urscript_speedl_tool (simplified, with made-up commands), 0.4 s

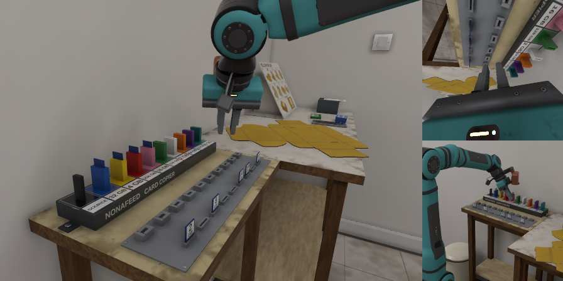R 39 137 560, -2 87 50, -100 -1 -3, 16. Camera 258, 1 29 96, 100 -4 0

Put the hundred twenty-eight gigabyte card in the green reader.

speedl(in_tool([0.042, -0.086, 0.097, 0.36, 0.00, 0.63]), a=5)
rq_move(218)
